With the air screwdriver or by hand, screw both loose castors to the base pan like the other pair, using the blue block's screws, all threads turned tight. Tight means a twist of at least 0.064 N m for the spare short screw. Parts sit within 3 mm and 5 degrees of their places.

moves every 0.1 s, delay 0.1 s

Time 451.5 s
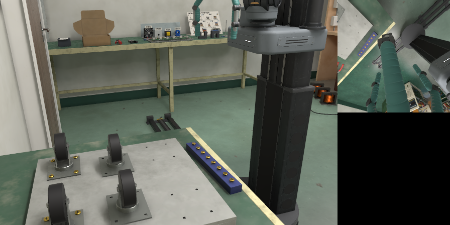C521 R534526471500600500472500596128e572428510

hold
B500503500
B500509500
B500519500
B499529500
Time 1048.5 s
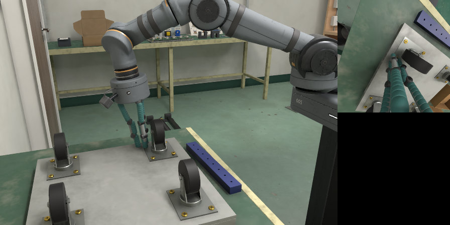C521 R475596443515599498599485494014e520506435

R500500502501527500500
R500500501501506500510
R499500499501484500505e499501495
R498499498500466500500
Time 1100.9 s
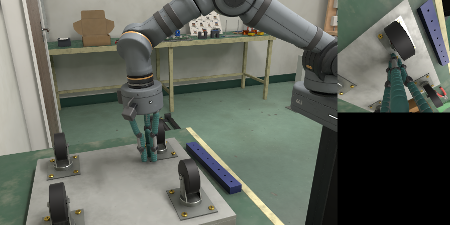C521 R481596422505600503589494544014e530497420

R501500501500502500500
R501500501500503500500
hold
hold
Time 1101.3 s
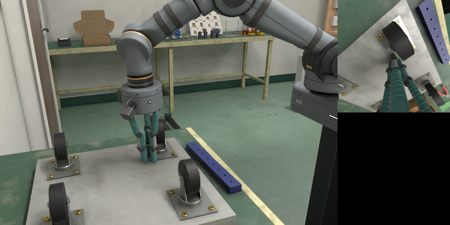C521 R480596423505600502591494541014e530497420

hold
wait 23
R501500501500501500510
R501500501500501500505
hold
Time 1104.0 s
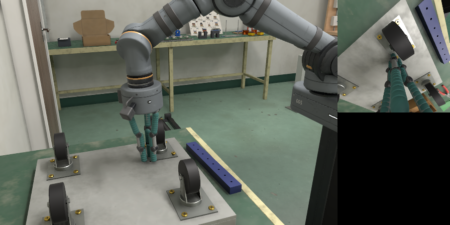C521 R480596423505600502591495540016e530497420

R501500500
hold
R500496500
R500491499500498500500
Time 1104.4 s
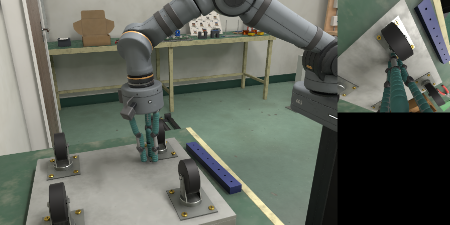C521 R481596423505600502592494540019e530497420

R501483498500493500500
R503479497499486500500
R507481495498474500500
R511488493498463500500e513488495
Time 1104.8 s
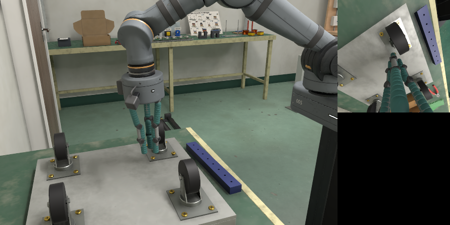C521 R482589422504600502584495554019e532493420

R513495491498456501500
R515499491498453501500
R515500492498452501500
R514500492498451501500
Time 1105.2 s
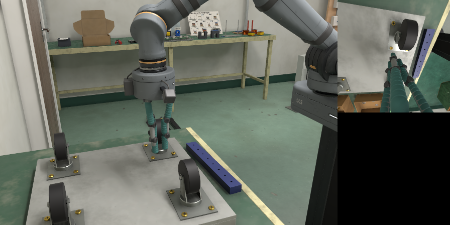C521 R487587418502600502540498591019e539487418

R514500492498451502500
R513500495499451502500
R511500502500451502500
R509500508500451502500
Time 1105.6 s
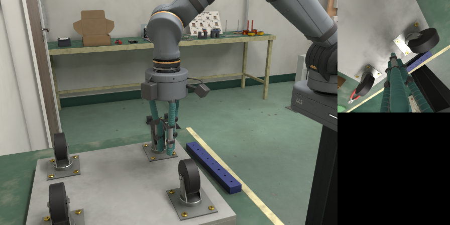C521 R494587415498600500459499591019e544482417

R507500513500452502500
R506500516500452502500e506495510
R506500516501451503500e506495510
R506500516502451503500
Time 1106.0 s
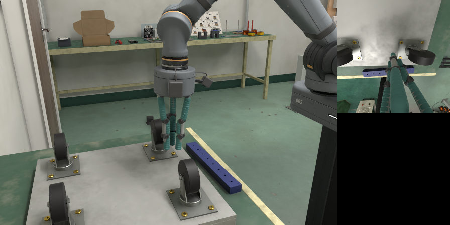C521 R497587421495600497408496540019e548478421

R506502516502452503500
R505505514502456503500
R503510511502465503500
R502512507502476502500
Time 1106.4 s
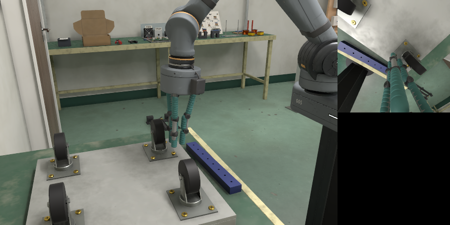C521 R499588427492600496403491479019e549475426

R501510504501488500500
R500505501500496500500
hold
R500501500
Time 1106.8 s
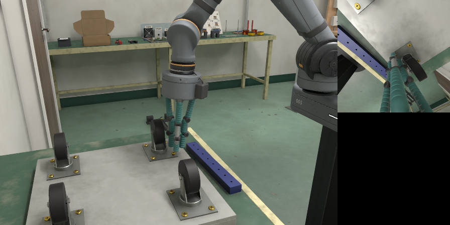C521 R499592429491600495410490457019e547476428

hold
hold
hold
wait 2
R500503500500499500500
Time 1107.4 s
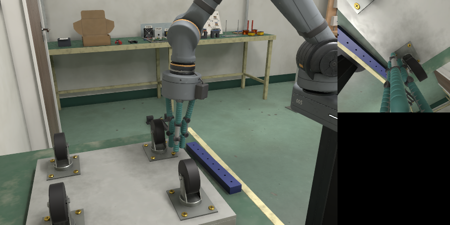C521 R499592429491600495410490457019e547476428

R500506500
R500507500501499500500
R500506500
R500505499500499500500
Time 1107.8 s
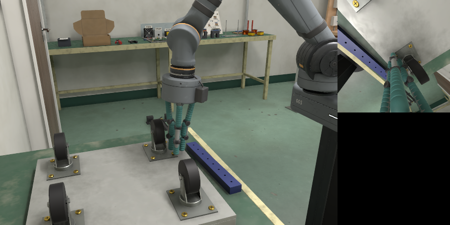C521 R499594429491600496411490456019e545477428

R499504500
R499503500500499500500
R500502500
hold
